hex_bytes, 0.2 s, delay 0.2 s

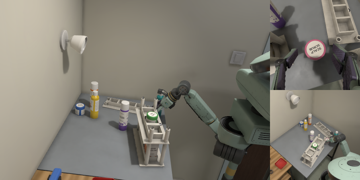R 196 724 1243, -56 81 18, 31 0 95, 83. Base. Camera 800, 5 43 90, 99 -11 0

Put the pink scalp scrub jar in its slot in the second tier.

7F880283A8008008008E6800800800
